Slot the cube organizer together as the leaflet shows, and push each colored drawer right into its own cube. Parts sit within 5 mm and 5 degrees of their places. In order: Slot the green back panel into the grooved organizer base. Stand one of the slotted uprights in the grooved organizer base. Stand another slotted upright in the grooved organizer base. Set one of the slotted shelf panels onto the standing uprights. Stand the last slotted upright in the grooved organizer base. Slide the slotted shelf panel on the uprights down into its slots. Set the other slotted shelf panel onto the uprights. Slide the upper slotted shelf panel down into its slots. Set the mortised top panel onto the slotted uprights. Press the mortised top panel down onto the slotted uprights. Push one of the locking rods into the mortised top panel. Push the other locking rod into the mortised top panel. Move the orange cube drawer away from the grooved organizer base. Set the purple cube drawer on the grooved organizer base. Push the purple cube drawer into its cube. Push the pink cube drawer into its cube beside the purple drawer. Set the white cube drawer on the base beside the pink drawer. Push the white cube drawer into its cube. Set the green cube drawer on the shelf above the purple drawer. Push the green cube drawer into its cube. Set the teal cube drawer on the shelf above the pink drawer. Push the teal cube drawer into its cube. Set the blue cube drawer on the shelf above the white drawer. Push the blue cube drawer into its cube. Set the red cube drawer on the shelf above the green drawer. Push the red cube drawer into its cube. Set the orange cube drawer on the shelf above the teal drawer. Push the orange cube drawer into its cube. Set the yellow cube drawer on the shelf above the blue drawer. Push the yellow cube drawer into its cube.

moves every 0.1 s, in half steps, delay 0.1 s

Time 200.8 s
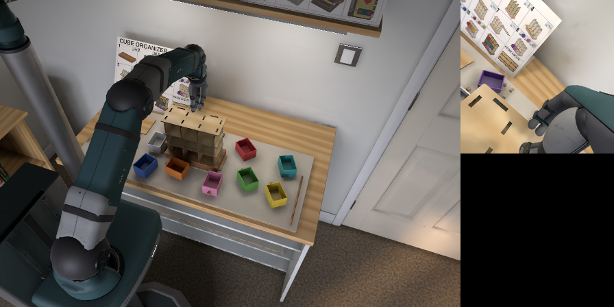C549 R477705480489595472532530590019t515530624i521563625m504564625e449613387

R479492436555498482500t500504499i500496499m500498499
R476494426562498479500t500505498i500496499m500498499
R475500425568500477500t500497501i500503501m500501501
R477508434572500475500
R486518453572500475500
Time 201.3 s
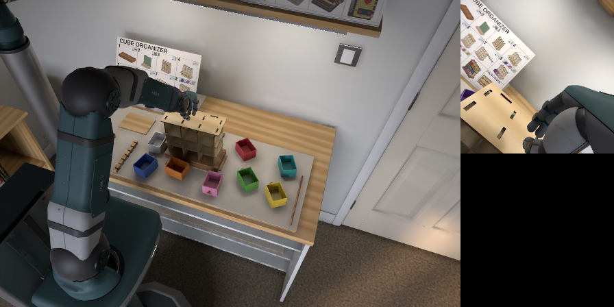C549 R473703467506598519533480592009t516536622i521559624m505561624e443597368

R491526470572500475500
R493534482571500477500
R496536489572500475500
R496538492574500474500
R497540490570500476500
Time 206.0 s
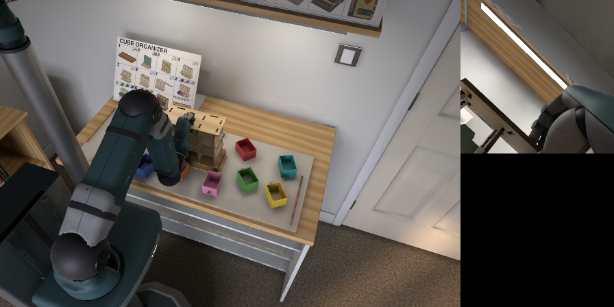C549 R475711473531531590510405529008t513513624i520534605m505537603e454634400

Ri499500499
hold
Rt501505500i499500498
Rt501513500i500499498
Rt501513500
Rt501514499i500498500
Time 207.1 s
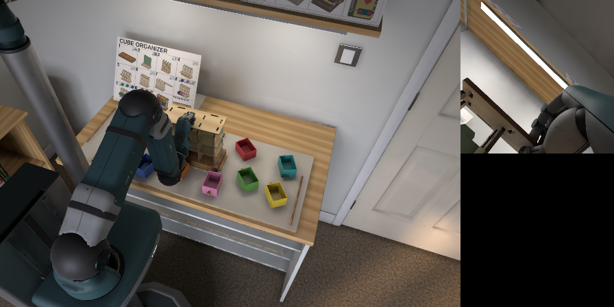C549 R475711473531531590510405529000t515524624i520537608m505537603e454634400

hold
hold
hold
hold
R500492497
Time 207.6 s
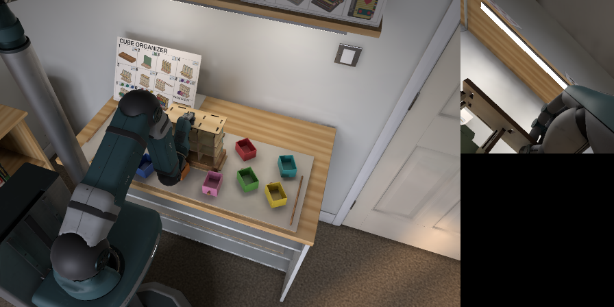C549 R475711473531531590510405529000t515524624i520537608m505537603e454634400

R497484490
R493484477
R489486469m500498500
R493492477m500497500
R497498490m500496499
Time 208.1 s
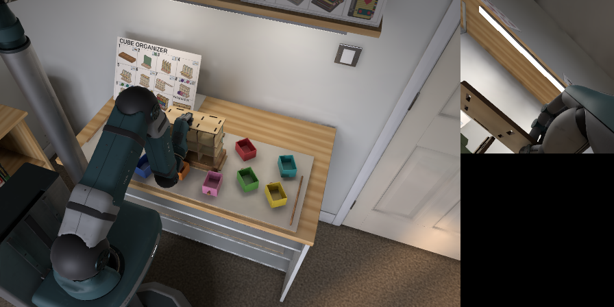C549 R473707468531531590510405529000t514523624i520537608m505537603e453630398

hold
Ri500497498
hold
B495500500
B489500500
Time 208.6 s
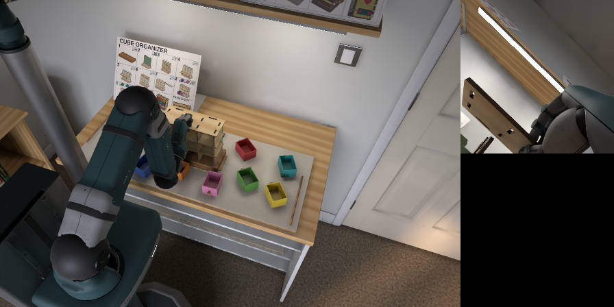C549 R473708467531531590510405529000t515523624i520536608m505536603e452630398

B488500500
hold
hold
hold
hold
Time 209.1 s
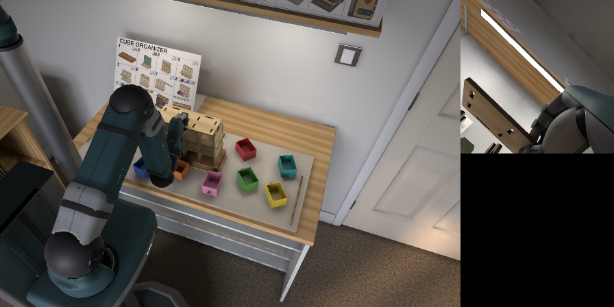C549 R470708468531531590510405529000t515523624i520536608m505536603e450630399

hold
R504504501510500497500
R511508506518502493500
R511510516
R509506525
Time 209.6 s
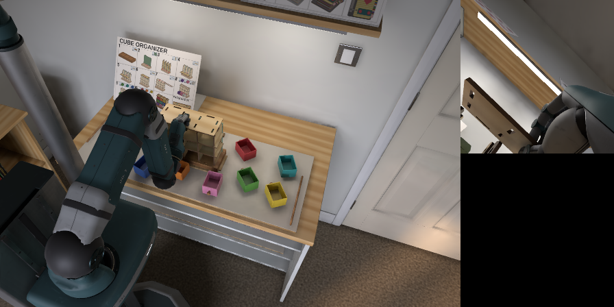C549 R471708470533523592507403522000t515523624i520536608m505536603e451635401

R508504526503500500500
R509504525
R505504516500500500500
hold
hold
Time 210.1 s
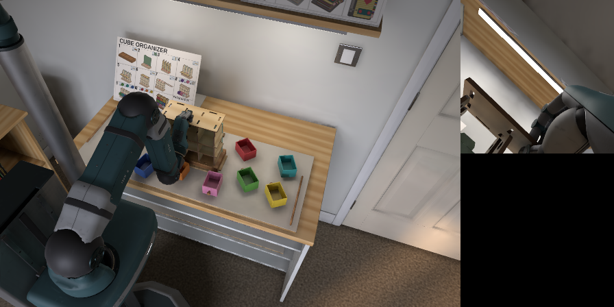C549 R473710476533522592507402521000t515523624i520536608m505536603e451639403

hold
hold
R501498498
hold
R501500496
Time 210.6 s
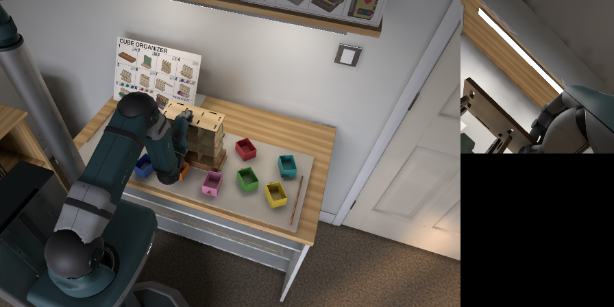C549 R473709475533522592507403521000t515523624i520536608m505536603e451638403

R500504497
R501506498
R500506500
R500506500
R500506500
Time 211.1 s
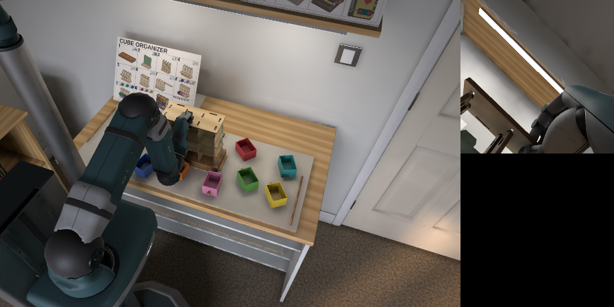C549 R473711475533522592507403521000t515523624i520536608m505536603e451640403

R501506498
R501504498
R498502499
hold
hold
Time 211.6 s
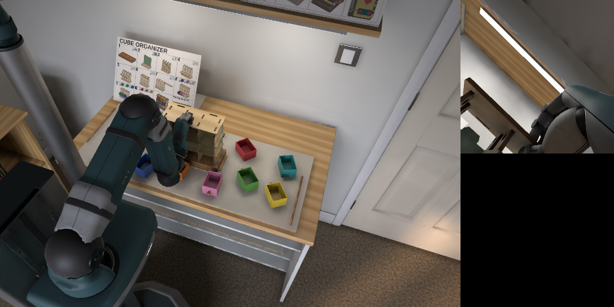C549 R473712475533522592507403521000t515523624i520536608m505536603e452641403

hold
R500502500
R500506500
R500510500
R501512498
R501510498
R500510500
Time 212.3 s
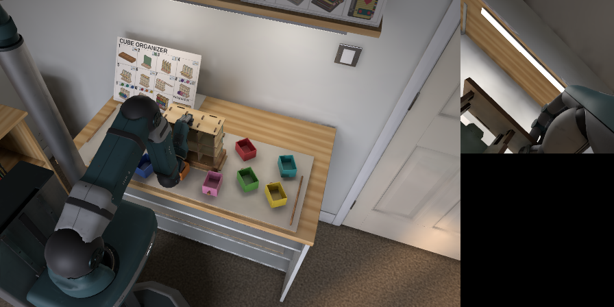C549 R473714475533522592507403521000t515523624i520536608m505536603e452643404

R498510499
R498510499
R500510500
R500510500
R501508498
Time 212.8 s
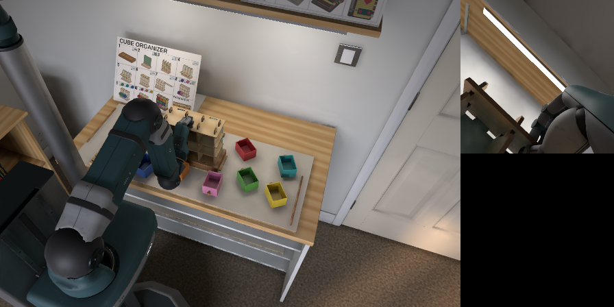C549 R473717475533522592507402521000t515523624i520536608m505536603e452646405

hold
R500502500
hold
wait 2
Rt499490500i500499500m500499500
Rt499488500i500499500
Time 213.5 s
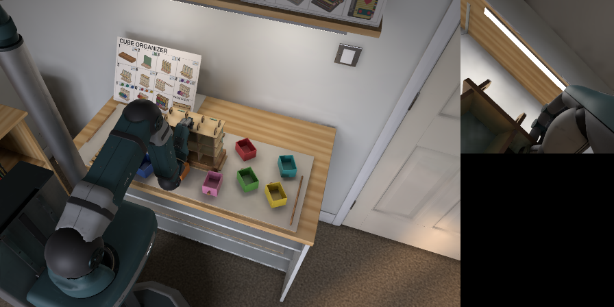C549 R473718475533522592507403521000t515523624i520536608m505537603e452646405

Rt498487500i500501500
Rt499493500i500500499m500500499
Rt500502500m500500499
Rt501505500m500500499
Rt501505500m500499500
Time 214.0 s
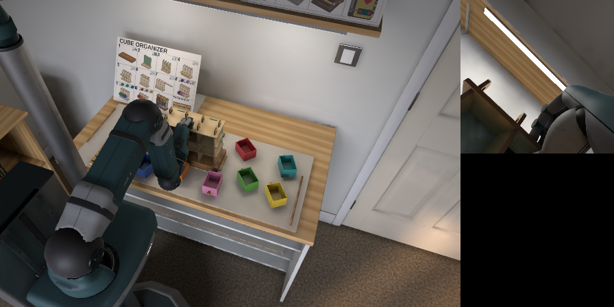C549 R473718475533522592507403521010t513512624i520537608m505537603e452646405

Rt500503500m500499500
Rm500499500
Rm500499500
Rm500500499
Rm500500499
R500500497m500499500
R495498481499500502500m500500501
R488496463497500500500m500499500
R482496451493500502500m500500499
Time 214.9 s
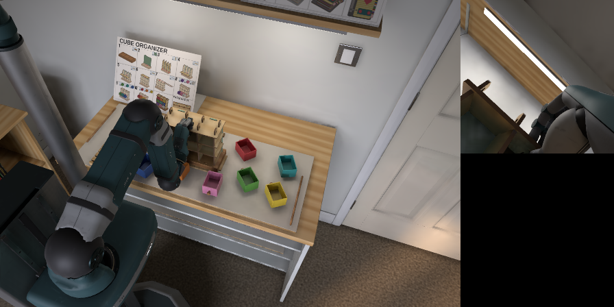C549 R472718472533523592508403522006t513516624i520536608m505537604e452645405

R482494448489500504500
R487496465i500500501
R495498486497500500500t501499500
hold
hold
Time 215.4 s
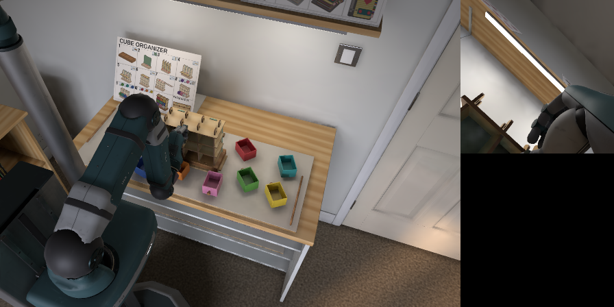C549 R469717464532529590509404528006t514516624i520536608m505537603e452640403

Rt500499500
Rt500497501i500508507m500500499
Rt500489501i499529517m500500494
Rt501483501i497551518m501502481
Rt501480499i495559507m501506475
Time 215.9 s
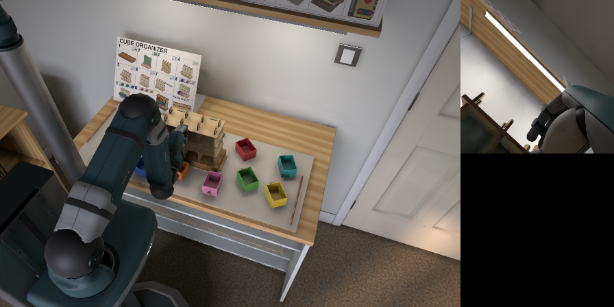C549 R469717464532529590509404528021t514509626i520554621m505536599e452640403

Rt501482497i496538499m501505482
Ri498521496
Rm500502497
Ri500504499m500502497
hold
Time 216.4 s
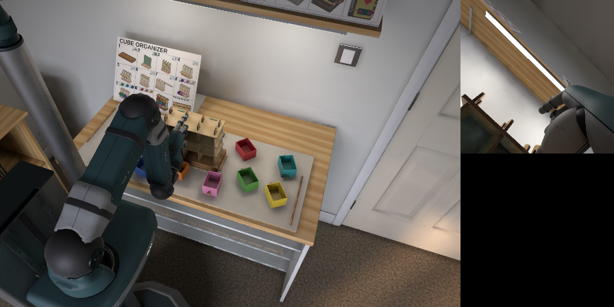C549 R469717464532529590509404528071t515488623i515605624m506542576e452640403

hold
hold
R530506468495506506500t500515502i500490502
R562514437490514513500t500517499i500489501
R577516420489518514500t500515498i500485499
R579516422491520515500t500510492i500488493
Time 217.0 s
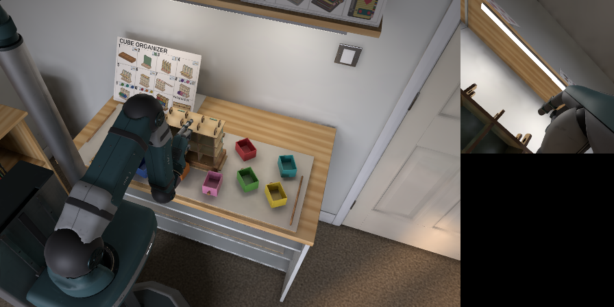C549 R477720455536535586517406531053t515502624i515595625m506543574e459639400

R577516423491522515500t501512484i500486484
R579516422489522517500i501488485
R580516420491524518500t501511490i501490490
R580516420494524518500t500511496i501490496
R580518420494524518500t501510499i501491499
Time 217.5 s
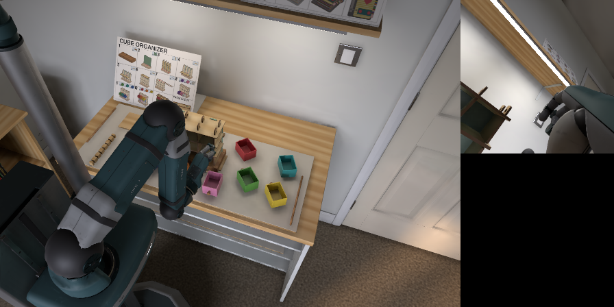C549 R497724434545548575537413533027t517518607i516575608m506543574e472636390

R580518420494526518500t500504499i500499499
R578516419494526518500i500498499m500500499
R578516419495526519500t501504500i501495500m500500501
R578518419495526519500t500497500i501496500m499500500
R581518419497528518500t500502499i501493499m500500498
